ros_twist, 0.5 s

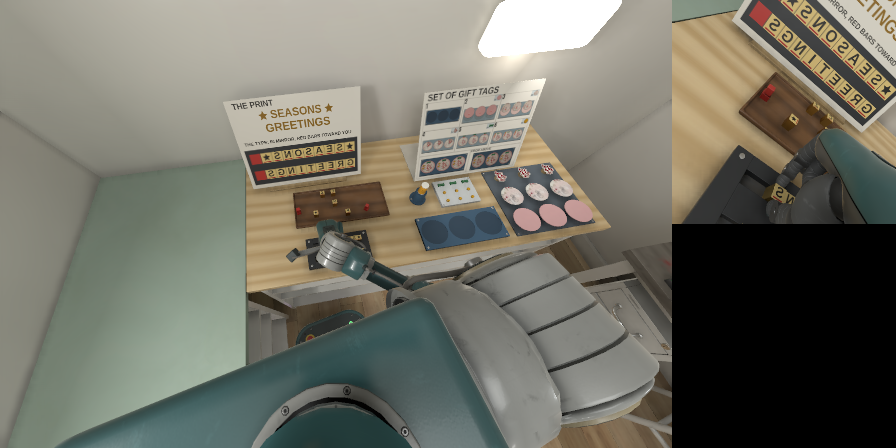R 373 -83 834, 0 -1 -100, 99 -16 0, 6, tips 15 32 125, 16 62 126, 7 45 63, -10 43 56, -22 42 50. Base. Head -20 64. Camera 109 -24 1521, 41 -15 -90, -34 -94 0

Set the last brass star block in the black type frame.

twist: {linear: {x: 0.057, y: -0.002, z: 0.055}, angular: {x: 0.01, y: 0.02, z: 0.75}}
gripper: {position: 0.017}
thumb: {thumb_x: 0.000, thumb_y: -0.018, thumb_z: 0.000}
index: {index_x: -0.002, index_y: 0.016, index_z: 0.000}
middle: {middle_x: 0.000, middle_y: -0.005, middle_z: 0.013}
ring: {ring_x: 0.000, ring_y: -0.004, ring_z: 0.011}
little: {little_x: -0.001, little_y: -0.002, little_z: 0.008}
cmd_vel: {linear: {x: 0.000, y: 0.000}, angular: {z: 0.000}}
head: {pan: 0.00, tilt: 0.00}
